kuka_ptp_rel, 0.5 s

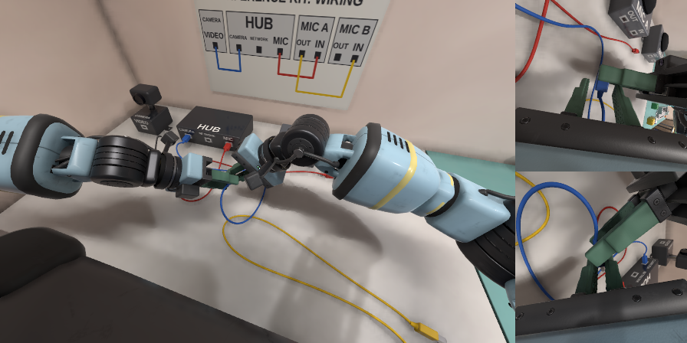R joints 108 9 -80 92 -96 54 79, 477 171 86, 0 71 -70, 0 70 71, 12. L joints 133 73 -115 139 56 -30 95, 452 176 86, 50 -60 -62, 1 -72 70, 36. Torso joints 339. Base. Camera 211 24 437, 63 20 -75, 31 -95 0

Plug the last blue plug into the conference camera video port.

R: GRIP(0.0)
L: PTP_REL {A1 -0.04, A2 -0.01, A3 0.05, A4 -0.01, A5 -0.04, A6 0.01, A7 0.03}
L: GRIP(0.0)
